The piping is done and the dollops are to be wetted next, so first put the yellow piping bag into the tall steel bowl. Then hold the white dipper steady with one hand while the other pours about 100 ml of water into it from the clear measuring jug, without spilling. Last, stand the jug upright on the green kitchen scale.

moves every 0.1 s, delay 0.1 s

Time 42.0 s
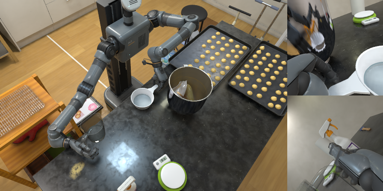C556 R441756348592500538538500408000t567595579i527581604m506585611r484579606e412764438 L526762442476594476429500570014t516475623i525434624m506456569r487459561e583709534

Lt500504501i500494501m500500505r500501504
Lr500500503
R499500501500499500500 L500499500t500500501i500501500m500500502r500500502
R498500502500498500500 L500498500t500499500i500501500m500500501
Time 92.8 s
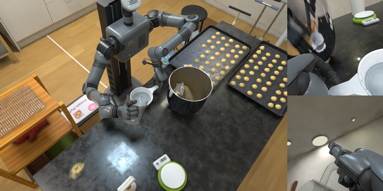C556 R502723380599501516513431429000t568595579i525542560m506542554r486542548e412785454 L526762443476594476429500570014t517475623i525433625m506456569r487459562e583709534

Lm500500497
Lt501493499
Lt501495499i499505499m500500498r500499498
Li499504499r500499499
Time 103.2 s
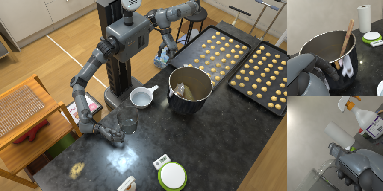C556 R477756367593500536536500407000t567595579i526558587m506559591r486555586e396772456 L534712458476594475429500570035t517489624i527419625m506456574r487460567e584692553

Ri500494490m500493489r500494489
Ri500494489m500493488r500500501
Ri500501502m500494488r500502504
Ri500500499m500501500r500500499
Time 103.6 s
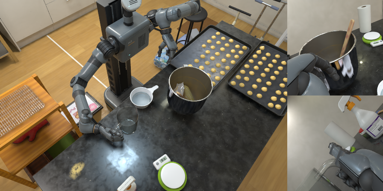C556 R477756367593499536536500407000t567595579i525552578m506551577r486552582e396772456 L534712459476594475429500570035t517489624i527419625m506456574r487460567e584692553

Ri500500499m500500499r500499499
Ri500499498m500500498r500499498
Ri500499497m500499498r500499498
Ri500499497m500499497r500499497
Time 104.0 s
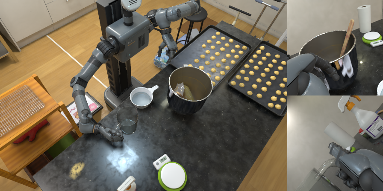C556 R477756367593499536536500407000t567595579i525552578m506551578r486551579e396772456 L534712459476594475429500570035t517489624i527419625m506456574r487460567e584692553

Ri500499497m500499497r500499497
Ri500499496m500499496r500499497
Rm500499496r500499497
R500501500499501501500i500499496m500499496r500499497
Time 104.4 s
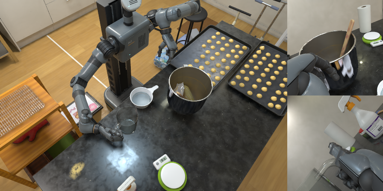C556 R477755367593499536536500407000t567595579i525551576m506550576r486550577e396772456 L534712459476594475429500570035t517489624i527419625m506456574r487460567e584692553

Rm500499496r500499497
Ri500499496m500499496r500499497
Rm500499496r500499497
R500501499i500499496m500499496r500499497
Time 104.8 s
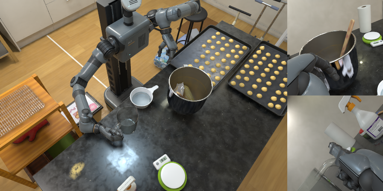C556 R478755367594499535535500406000t568595579i525550575m506549575r486548575e396773457 L535712459476594475429500570035t517489624i527419625m506456574r487460567e584692553

R500499499m500499496r500499497
R499496499m500499496r500499497
R499490498i500499496m500499496r500499497
R500485498m500499496r500499497 L500500500
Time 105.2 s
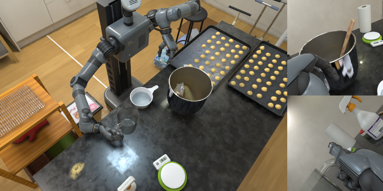C556 R478753367594499535535500406000t568595579i525550574m506548573r486547572e396772456 L534712459476594475429500570035t517489624i527419625m506456574r487460567e584692553

R501480499i500499496m500500496r500499497
R502476499m500500496r500500497
R503474498i500499496m500500496r500500497
R505474496m500500496r500500497
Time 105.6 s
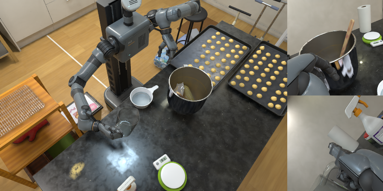C556 R478744366594500535535500406000t567595579i525548571m506547568r486546568e395767454 L534712459476594475429500570035t517489624i527419625m506456574r487460567e584692553

R508472493i500500496m500500496r500500497
R510472491i500500496m500500497r500500497e504482485
R510473491m500501497r500500497e504482485
R509477491i500500496m500501497r500500497e505485487
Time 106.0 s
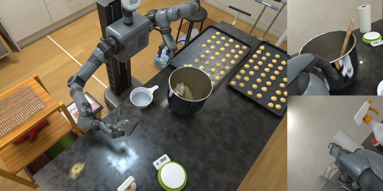C556 R482732362593500536536500407000t567595579i525547569m506547564r486547565e397760447 L535712459476594475429500570035t517489624i527419625m506456574r487460567e584692553

R507483494m500501497r500500497
R505489496m500501497r500500497
Ri500500496m500501497
Rm500501497r500500497
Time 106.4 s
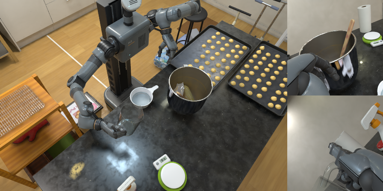C556 R485727360594500535535500406000t567595579i525547568m506547562r486547561e398757444 L535712459476594475429500570035t517489624i527419625m506456574r487460567e584692553

Rm500501497
Ri500500496m500501497r500501497
Rm500501497r500501497
Rm500501497e510515499
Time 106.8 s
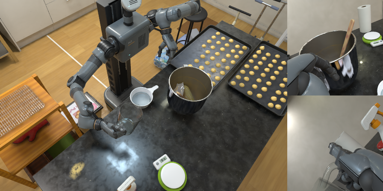C556 R484727360594500535535500406000t567595579i525546567m506546561r486546559e398758445 L535712458476594475429500570035t517489624i527419625m506456574r487460567e584692553

R500499501i500500496m500501497r500501497e522529497
R501499501501499500500m500501496r500501497e530532496
Re535530496
R500499500500500500500i500500496r500501497e539528496
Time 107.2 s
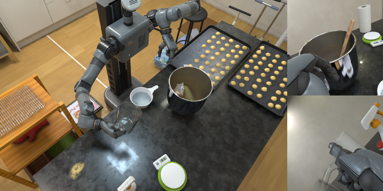C556 R484727360593500536536500407000t567595579i525545567m506545560r486545557e410771443 L534712458476594476429500570035t517489624i527419625m506456574r487460567e584692553

Rm500501496e542524495
Rr500501497e545519495
R501499501i500500496r500501497e548514495
Rm500501496e549508494
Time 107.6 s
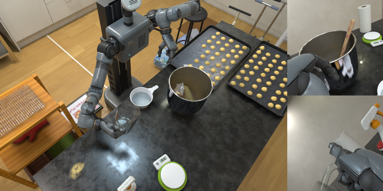C556 R484727360594500535535500406000t567595579i525544566m506545559r486545556e430780441 L535712458476594475429500570035t517489624i527419625m506456574r487460567e584692553

Rr500501497e550502494
Re550496494
Ri500501496r500501497e549490494
Re548485494
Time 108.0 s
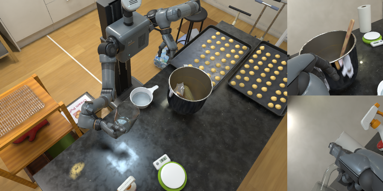C556 R484727360594499535535500406000t567595579i525544565m506544559r486544554e452779438 L535712458476594476429500570035t517489624i527419625m506456574r487460567e584692553

R500499500r500501497e545480494
Ri500501496m500502496e542476494
R500499500500500500500 L500500500
R502502499r500501497 L503502500
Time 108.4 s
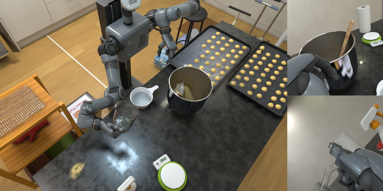C556 R484727360594499535535500406000t567595579i525543565m506544558r486543553e461775437 L534712459476594475429500570035t517489624i527419625m506456574r487460567e584692553

Ri500501496
Rm500502496
Rr500501497
R499499500
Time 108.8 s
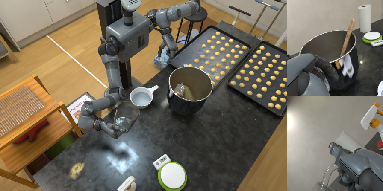C556 R484727360594499535535500406000t567595579i525543564m506544558r486543551e461775437 L535712459476594475428500570035t517489624i527419625m506456574r487460567e584692553

R499497500i500501496 L500498499
R499492501e501491500 L500492500e500492500
R500484501r500501497e502483500 L500484501e500483500
R500477501e501478499 L500478501e500479500
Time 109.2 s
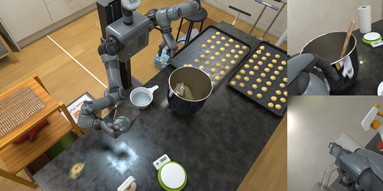C556 R484724360594499535535500406000t567595579i525543564m506544558r486543551e462771437 L535708458476594476429500570035t517489624i527419625m506456574r487460567e584688553

R500473501m500502496e499477498 L500474501e499478499
R500474501i500501496e499477498 L499475501e499477499
R500477500e500478499 L499477501e499478500
R500480500e500479500 L500480500e500480500
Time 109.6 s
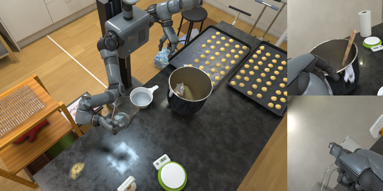C556 R484713360594499535535500406000t567595579i525543564m506544558r486543550e462761436 L534697459476594476429500570035t517489624i527419625m506456574r487460567e584679553

R500480501e500480500 L501480500e500480500
R500480501e500480500 L500481501e500480500
R500480501e499480500 L500481501e500480500
R500480500e499480500 L500481501e500480500
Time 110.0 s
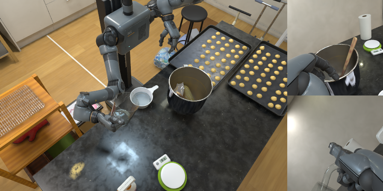C556 R484704360594500535535500406000t567595579i525543564m506544558r486543550e462752437 L535689458476594476429500570035t517489624i527419625m506456574r487460567e584670553

R500484500e500482501 L500485501e501482500
R500491501e500488502 L500492500e501488500
hold
hold
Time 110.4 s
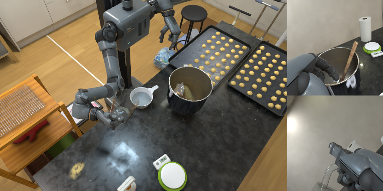C556 R484700360594500535535500406000t567595579i525543564m506544558r486543550e462747437 L535685458476594476429500570035t517489624i527419625m506456574r487460567e584664553

hold
R500498500 L500498501
hold
R500496501 L500496501
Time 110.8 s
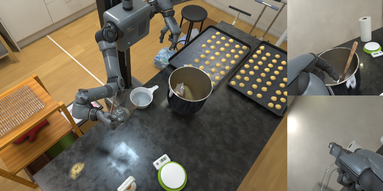C556 R484700360594499535535500406000t567595579i525543564m506544558r486543550e462747437 L535685458476594476429500570035t517489624i527419625m506456574r487460567e584665553

R500489501e500490499 L500490501e500491500
R500481500e500481499 L499482501e500482500
R499475501e500477499 L499476501e499478499
R499474502e499478498 L500475501e499478499
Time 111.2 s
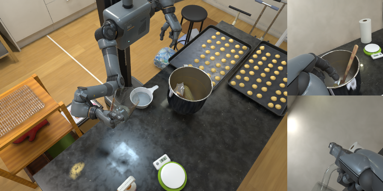C556 R484693360594499535535500406000t567595579i525543564m506544558r486543550e462741437 L535677458476594475429500570035t517489624i527419625m506456574r487460567e584658553

R500477501e499479499 L500477501e499479500
R501482500e500481500 L500482501e500481500
R501489500e500485502 L500490500e502485500
R500496500
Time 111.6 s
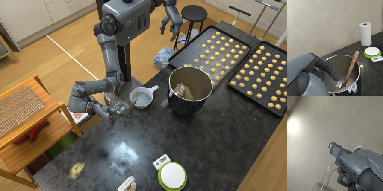C556 R484685360594500535535500406000t567595579i525543564m506544558r486543550e462733437 L535670458476594475429500570035t517489624i527419625m506456574r487460567e584650553

hold
hold
hold
hold
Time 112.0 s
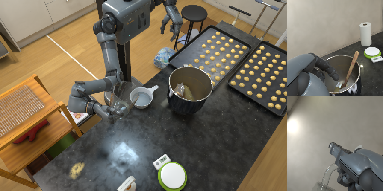C556 R484685360594499535535500406000t567595579i525543564m506544558r486543550e462732437 L535670458476594476429500570035t517489624i527419625m506456574r487460567e584650553

R501498500501501500500
R503498498501503500500
R505499495501505500500
R507498492501507500500
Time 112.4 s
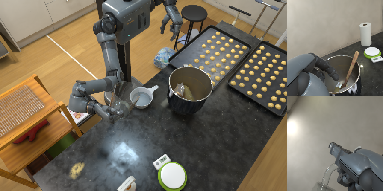C556 R485685358595499531531501405000t567595579i525543564m506544558r486543550e463733438 L535670458476594475429500570035t517489624i527419625m506456574r487460567e584650553

R510498489501509500500
R513497486501512499500
R515497483501514499500
R516497482502515499500
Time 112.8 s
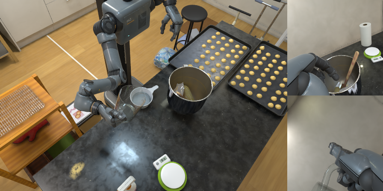C556 R491684351599498515515501401000t567595579i525543564m506544558r486543550e467734440 L534670458476594476429500570035t517489624i527419625m506456574r487460567e584650553

R517497481502516498500
R517497481502516498500
R518498481502516498500
R519499480501517498500
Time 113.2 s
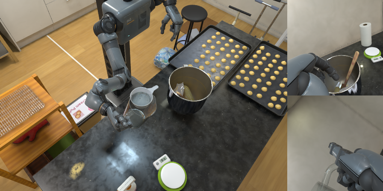C556 R499684340599495488489503401000t567595579i525543564m506544558r486543550e474734443 L535670458476594476429500570035t517489624i527419625m506456574r487460567e584650553

R521502478501517498500e524494510
R523504477501516498500e525491509
R526507476501516498500
R527509476500516498500
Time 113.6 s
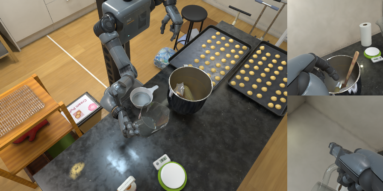C556 R509686329594492465466504406000t567595579i525543564m506544558r486543550e484731447 L535670458476594475429500570035t517489624i527419625m506456574r487460567e584650553

R528510475500516498500i500501496
R528511474500516498500
R528512474499515498500
R528512475499515498500
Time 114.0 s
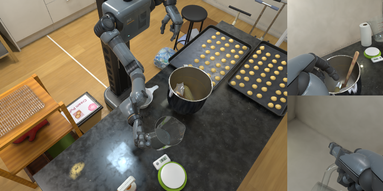C556 R518691318585490448448504415000t567595579i525543563m506544558r486543550e493723448 L535670458476594475429500570035t517489624i527419625m506456574r487460567e584650553

R525511477500514498500
R523509481500512498500
R520507485500510498500
R520505488500508499500
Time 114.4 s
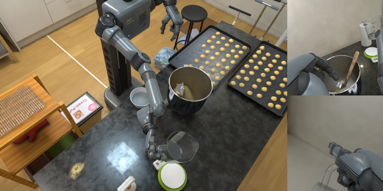C556 R527696308574487434434504425000t567595579i525543563m506544558r486543550e500702445 L535670458476594475429500570035t517489624i527419625m506456574r487460567e584650553

R516502492500506499500
R509500495500504499500
R503500497501502499500
hold
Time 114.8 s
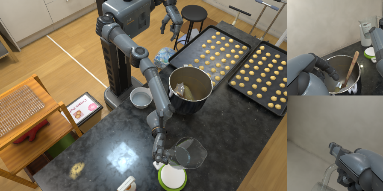C556 R532696304569485429429504430000t567595579i525543563m506544558r486543550e496691439 L535670458476594475429500570035t517489624i527419625m506456574r487460567e584650553

R500500501
hold
hold
R499499500
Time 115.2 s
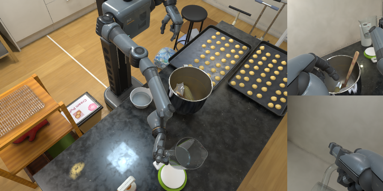C556 R532696305569486429429504430000t567595579i525543563m506544558r486543550e496691439 L535670458476594475429500570035t517489624i527419625m506456574r487460567e584650553

R498499499500501499500
R497500497499503498500
R495500495498505498500
R495500494497505499500
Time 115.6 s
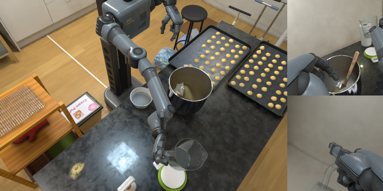C556 R530696303565483426426504433000t567595579i525543563m506544557r486543550e493690436 L535670458476594475429500570035t517489624i527419625m506456574r487460567e584650553

R495500494497505499500
R494498495498504498500e478500485
R496499497499503499500e487500492
R500501500
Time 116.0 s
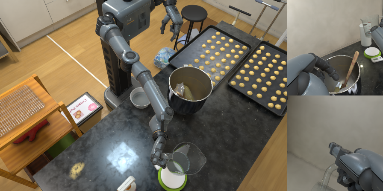C556 R528696300561480423422502438000t567595579i525543563m506544557r486543550e484690430 L534670458476594476429500570035t517489624i527419625m506456574r487460567e584650553

hold
hold
R500498500
hold
